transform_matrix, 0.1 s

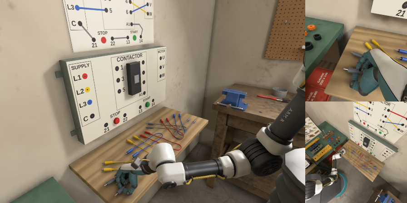R 522 -333 -4, 40 29 -87, 60 -80 1, 3, tips 18 33 106, 19 59 108, 6 43 74, -10 40 66, -22 39 59. Base. Camera 471 105 549, -14 -90 -41, -99 16 -2
matrix: 0.693 0.599 0.402 0.522 0.521 -0.801 0.294 -0.333 0.498 0.006 -0.867 -0.004; gripper: 0.003; thumb: 0.018 0.033 0.106; index: 0.019 0.059 0.108; middle: 0.006 0.043 0.074; ring: -0.010 0.040 0.066; little: -0.022 0.039 0.059
base: 0.000 0.000 0.000

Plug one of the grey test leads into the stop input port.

matrix: 0.693 0.599 0.401 0.522 0.521 -0.801 0.295 -0.333 0.498 0.005 -0.867 -0.005; gripper: 0.002; thumb: 0.018 0.034 0.105; index: 0.019 0.056 0.106; little: -0.021 0.039 0.059
